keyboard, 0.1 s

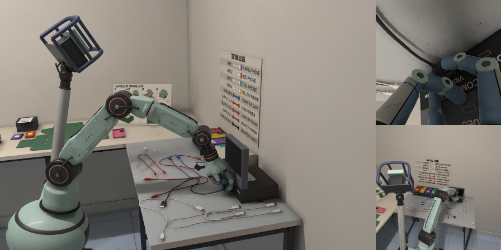R 138 688 1286, 36 93 -2, 82 -30 48, 25, tips 0 28 100, 13 6 136, -19 1 140. Base. Camera 710, -1 30 95, 100 2 0

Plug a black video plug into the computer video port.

> d1 l1 x15
